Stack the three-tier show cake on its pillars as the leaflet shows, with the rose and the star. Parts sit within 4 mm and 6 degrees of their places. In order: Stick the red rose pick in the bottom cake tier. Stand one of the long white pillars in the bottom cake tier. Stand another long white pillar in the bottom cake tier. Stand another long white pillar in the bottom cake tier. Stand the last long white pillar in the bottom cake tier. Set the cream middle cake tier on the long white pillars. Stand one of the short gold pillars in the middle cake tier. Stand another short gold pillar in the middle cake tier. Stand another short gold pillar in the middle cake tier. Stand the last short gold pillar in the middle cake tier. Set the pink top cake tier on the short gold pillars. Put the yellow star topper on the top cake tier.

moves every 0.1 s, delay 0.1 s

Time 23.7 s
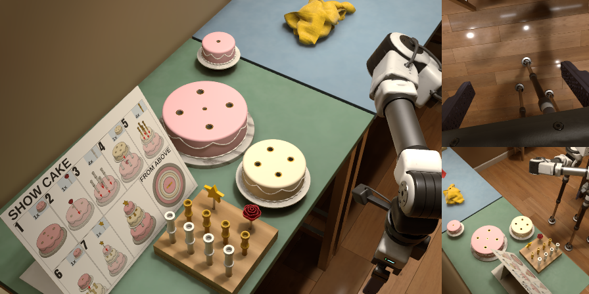C548 R572734393490599510546496589110e586689477

hold
B504497500
B513490500
B525480500
B536472500
B542467500
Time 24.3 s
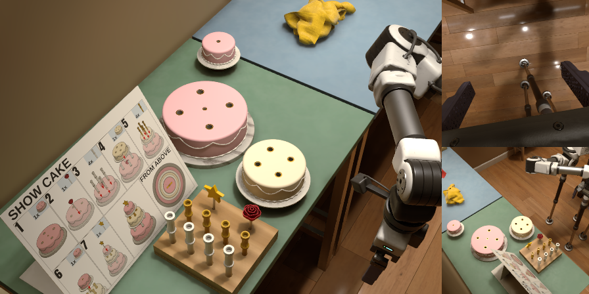C548 R573734405490599510546495589110e587689488

B543466499
B539470499
B530477500
B518486500
hold
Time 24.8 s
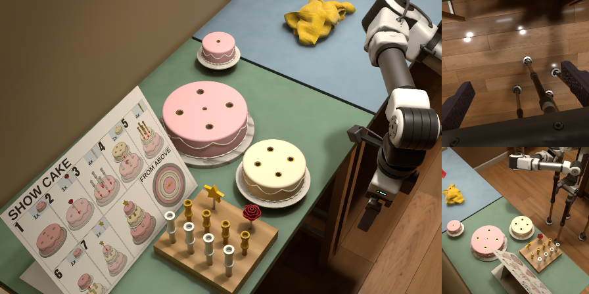C548 R575734428490599510546496589110e588689511

hold
hold
hold
hold
hold
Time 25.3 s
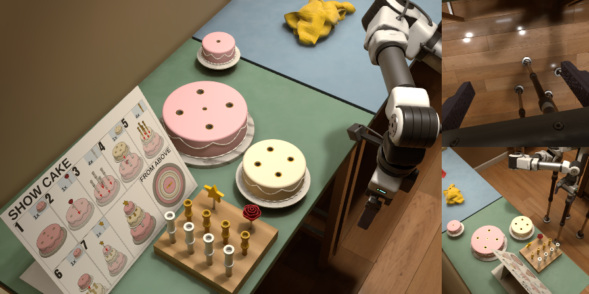C548 R575734428490599510546496588110e588689511

hold
R491503503501500503500
R481507506503499507500
R469513510505498511500
R459517513506498515460
R450519517507497518460
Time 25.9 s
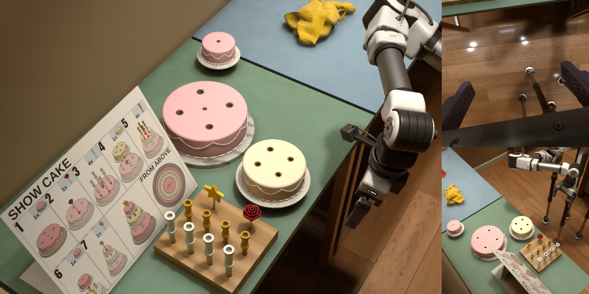C548 R565737431479597515545497589110e589689512

R446520518508497520460
R445521518509497521500
R445521517509497521500e497505500
R446520517508497520464
R449518516507497519500
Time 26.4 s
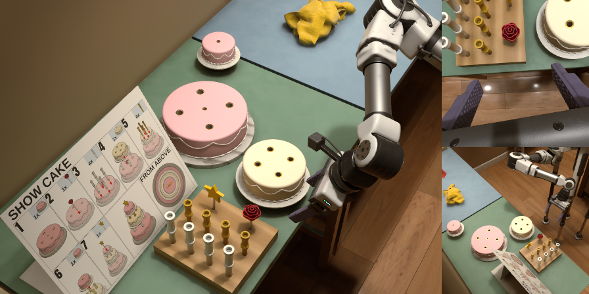C548 R537748439446580526542499591073e588691512

R459516513506497515500
R470513509504498510500
R483508505502499506500
R493504502
R498501501
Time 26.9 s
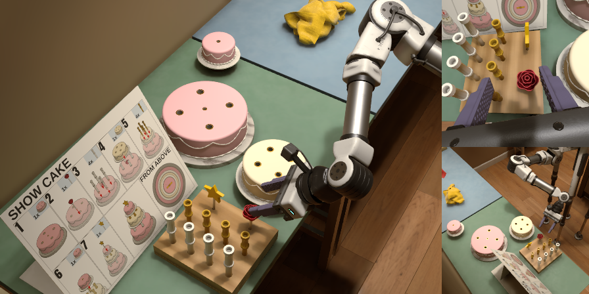C548 R520755444431566530539500592059e587694511

hold
hold
hold
R500512504
R499524508500500500496
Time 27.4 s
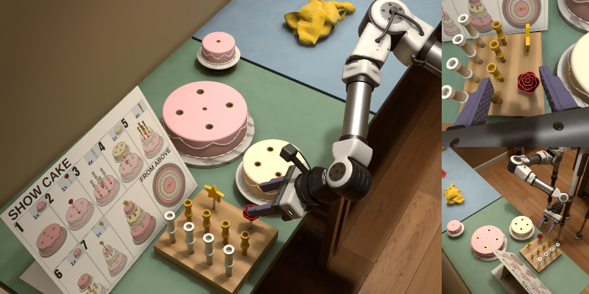C548 R520756445430565529539500592059e587695511

R497533510
R494534510
R492529508
R492521505500500500496
R496512502500500500496
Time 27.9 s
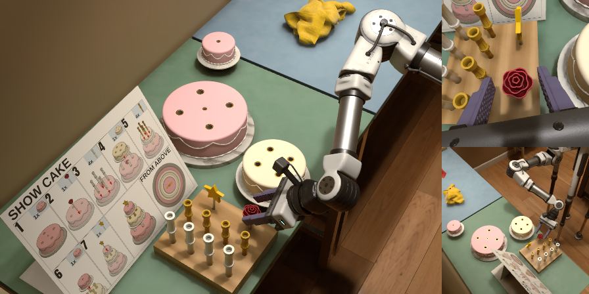C548 R516772450430566530539500592053e585704513

R499504501500500500496
R500500500500500500496
R500500499500500500496
R500500499500500500496
R500500500500500500496
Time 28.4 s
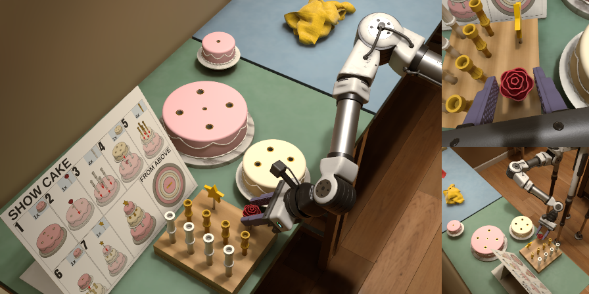C548 R516773450430565530539500592043e585704513

R500500500500500500496
R500500500500500500496
R500500500500500500496
R500498500e501496501
R500488500500500500496e503490502
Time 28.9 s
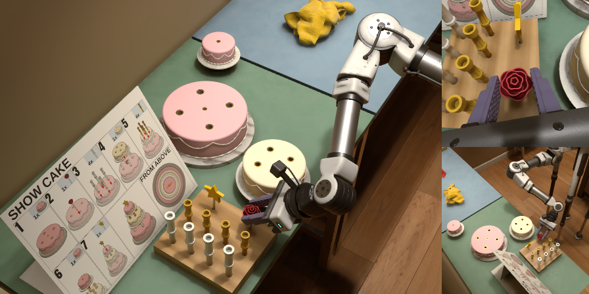C548 R516772450430565530539500592037e585704513

R500478501e505485502
R499477504e507485505
R497480510e509487507
R490482522
R483482535
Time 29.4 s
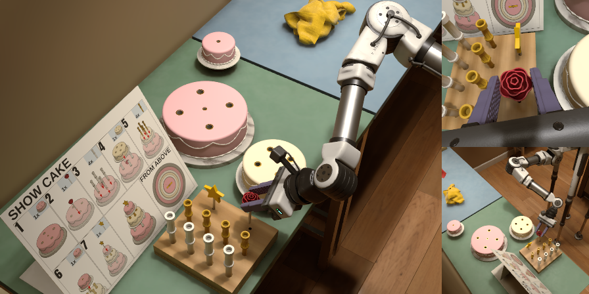C548 R514762454430565530539500592037e589697516

R478481547500500499500
R476481554
R475482558e527490521
R476483560501500500500
R477485561
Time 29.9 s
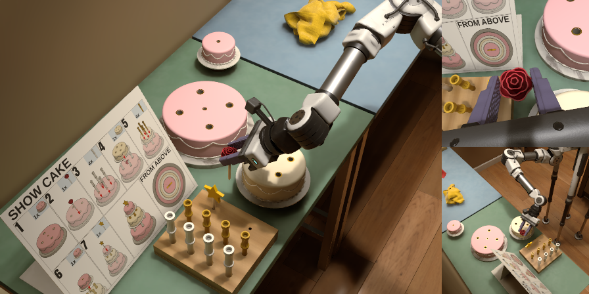C548 R501752482431566530539498592037e603692528

R479487562501500500500
R481490563501500500500
R483493563e516501511
R485495563501500499500
R487497560
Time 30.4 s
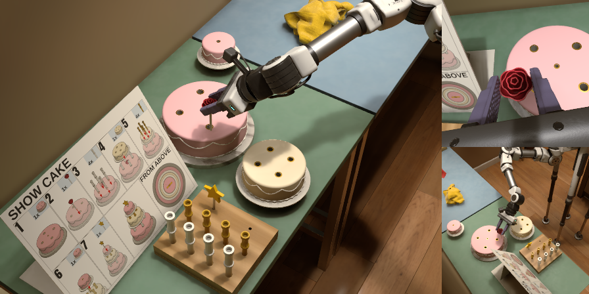C548 R491747516432566531539497592037e612693535

R490501550501500500500
R493504538
R496504521
R499503507
R500501501
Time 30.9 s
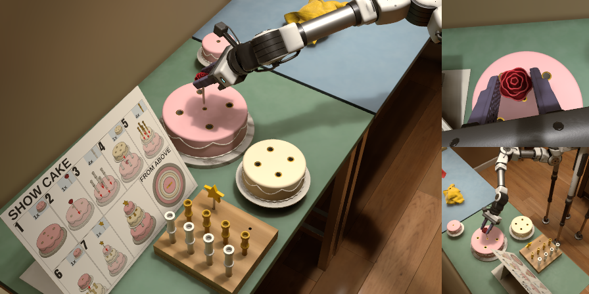C548 R488748533432566532539496592037e614697537

hold
hold
R500506501
R501511502500500499500
R501510502
R500506500
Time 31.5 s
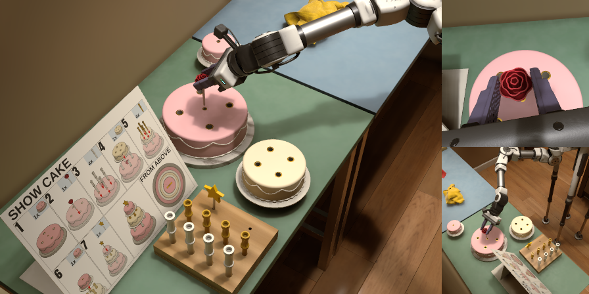C548 R488751533433567532539495592037e614698538

R500508499
R500514499
R500518500e497506500
R500519500
R501523500
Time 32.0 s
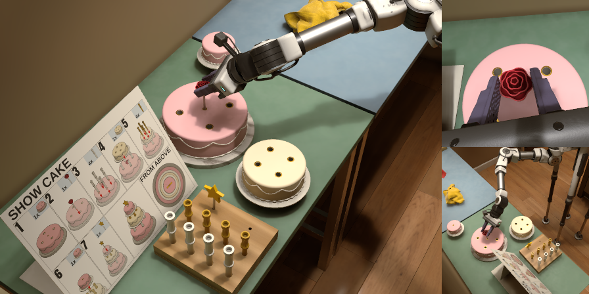C548 R488757533433567532539495592037e613701538

R501527499
R500525500
R500520500
R500512500
R500507500500500500518
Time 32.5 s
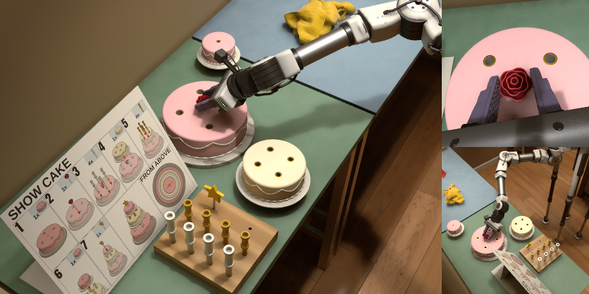C548 R488770533433567532539495592037e612709539

hold
R501501500
hold
hold
R500500500
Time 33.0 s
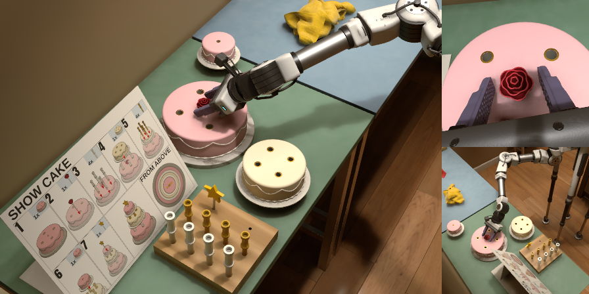C548 R488771533433567532539495592055e612709539

hold
hold
R501489499
R503479498
R503478496
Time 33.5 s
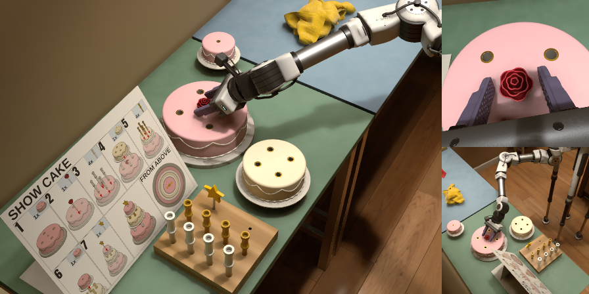C548 R488768533433567532539495592055e613707539

R503484491500499500500e503486499
R505488477499496500500
R507491463499494500500
R509492449499492501500
R510493440499491501500e496492496
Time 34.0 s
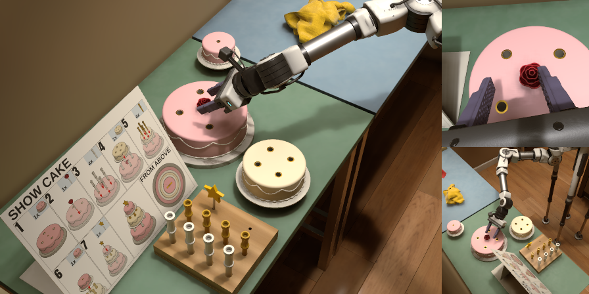C548 R491760521431567527533496594055e614702539

R511494436499491500500e493492494
R511495435499491500487e489494492
R511496436499491500500e487496491
R511496436500491500500e484497489
R511496436499491500500e482498487
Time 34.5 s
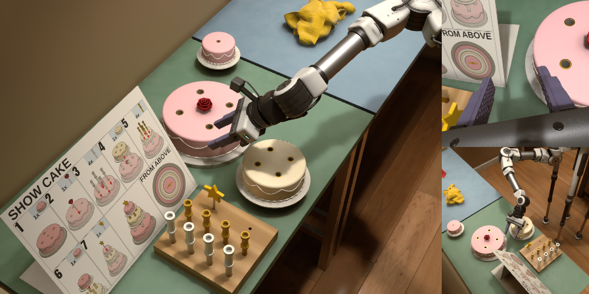C548 R498758487427567514517498598055e608698534

R510496435499491500500e480498485
R510496436499491501500e478498482
R510497436499492501500e476499480
R511498436499492500500e474499476
R511498435500492500500
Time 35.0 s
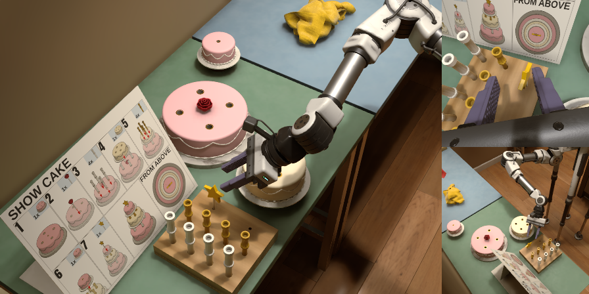C548 R504756453425566502502499600042e596698524

R509498437500492500500
R508499440499493500500
R506501451499494500500e479503474
R503502464500496500500e484501478
R499502480500497500500e491501487
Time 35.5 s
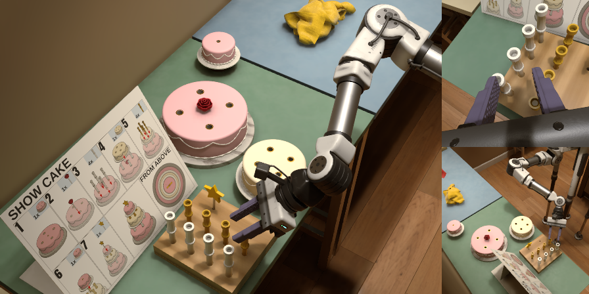C548 R508756423425566492489500599042e584699509

R498502491
hold
hold
hold
R495510500
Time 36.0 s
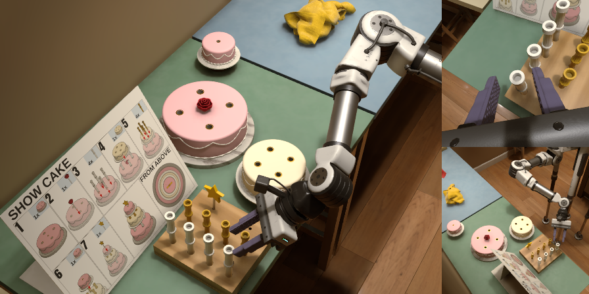C548 R508756419425566491488500599042e583699508

R490520499
R488523498
R489519498500500500473
R494512499
hold
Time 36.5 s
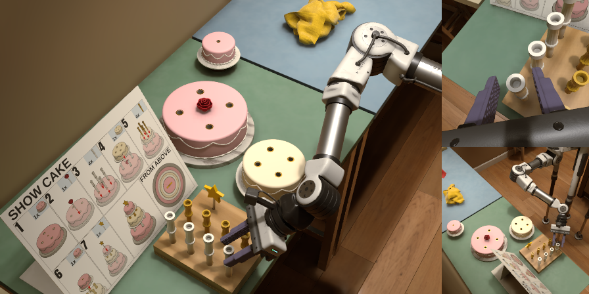C548 R503765419425566491488500599036e580706506

R500501500
hold
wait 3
R500487500e502490500
R500472501e505480502
R499455507500501500500e509473505
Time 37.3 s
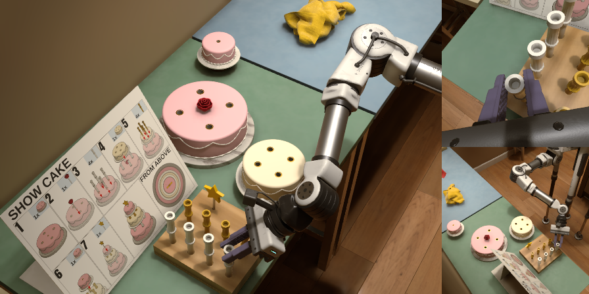C548 R503762419425566491488500599021e581702506

R497446516500503500500e514469509
R495447531500506500500e519470515
R493453544500508500500e522478520
R492461555500510500500e522497527
R492470561500511500500e522502527
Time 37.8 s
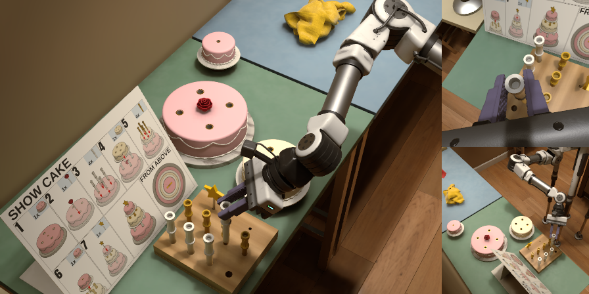C548 R501736434425566498497500600021e591691515

R491477565500512500500
R491481566500512501500
R491486567500512500500
R491490568500511500500
R491494569500511500500
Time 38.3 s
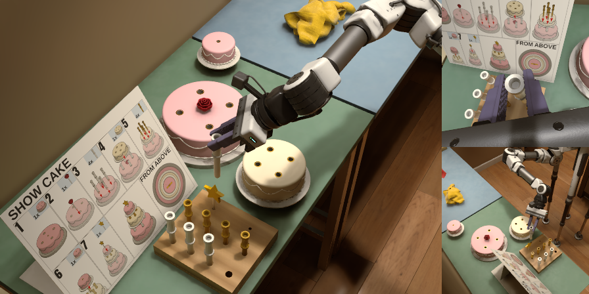C548 R496726465426566512516501599021e600690525

R491498569501511500500
R491501568501510500500
R491504568500510500500
R491506568500510500500
R491508567500509500500
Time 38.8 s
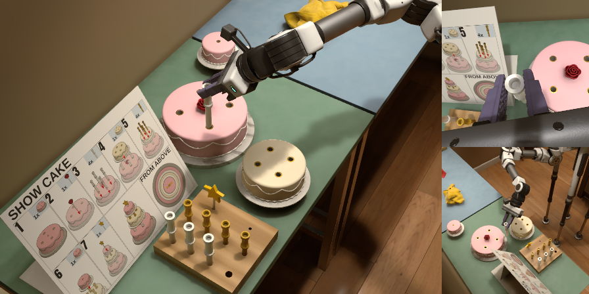C548 R491726505430566527536500593021e610694534

R492512567500509500500
R492515566500509500500e503510505
R492519563501508500500
R492523558501507500500
R494527544501506500500
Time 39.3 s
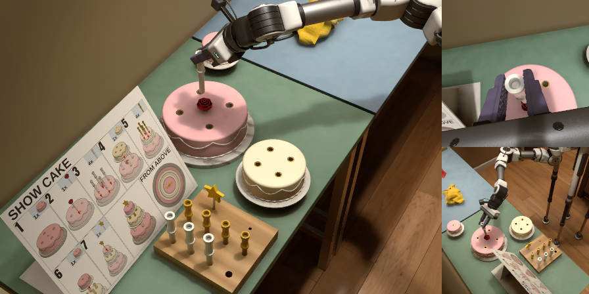C548 R486733539436567537550500587021e612701537

R497527527500504500500
R498518511500502501500
R500508504
R500502500
hold
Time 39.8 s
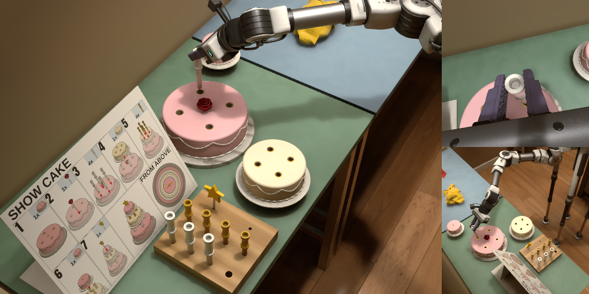C548 R484743550437566541555500584021e611706538

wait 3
R500499499
hold
R500500499
hold
hold
R500504500
R500509499
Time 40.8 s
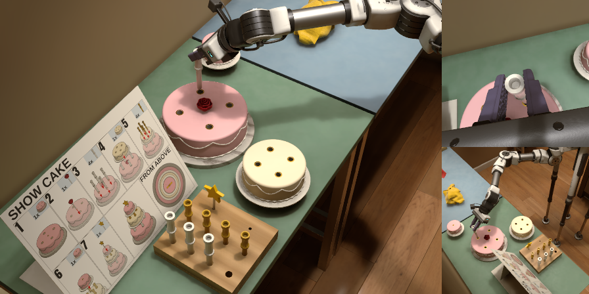C548 R484743550437566541555500584021e611706538

R500513499
R500515499
R501517500
R501520500
R500524500
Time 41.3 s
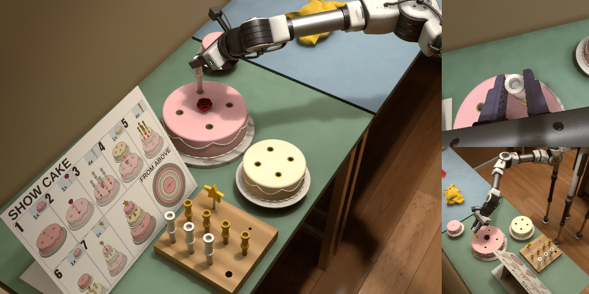C548 R484751549437566541555500584021e611710538

R500526499
R500525499
R500521499
R500513499
R500506499500500500517
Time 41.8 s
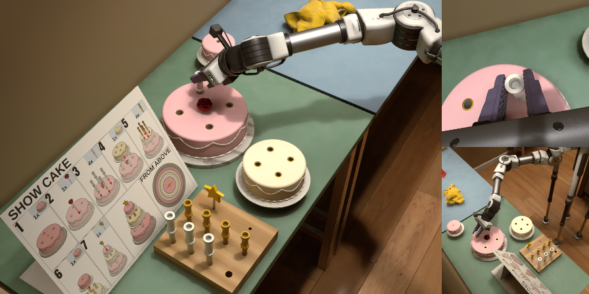C548 R484763549437566541555500584021e610716538

R500502499
hold
hold
R500500501
hold
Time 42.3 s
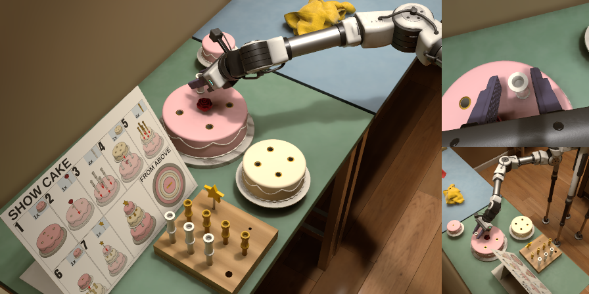C548 R484764549437566541555500584038e610716538

hold
hold
hold
hold
hold
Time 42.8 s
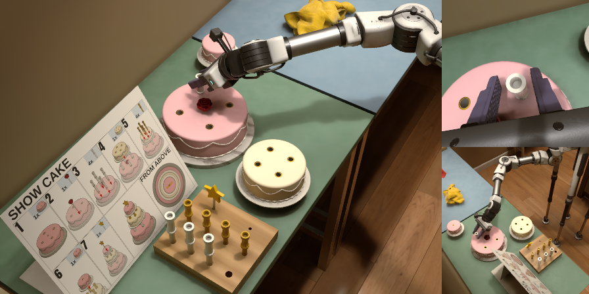C548 R484764549437566541555500584038e610716538

hold
hold
hold
hold
hold
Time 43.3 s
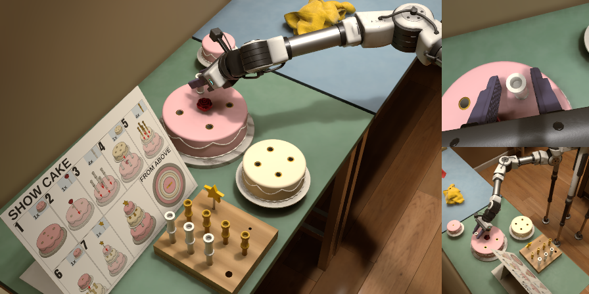C548 R484764549437566541555500584038e610716538

R501489499
R502478498
R503477494e504485501
R503484488e503487500
R504491474500499500500e500490499
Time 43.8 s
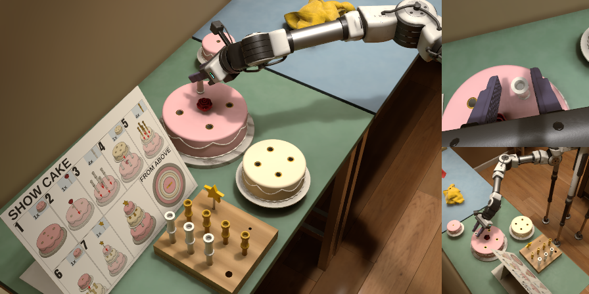C548 R485756547437566541555500584038e611711539

R505495459500498500500
R505496445500498500500
R506498436500497500500
R506500432500496500500
R506500433500495499504
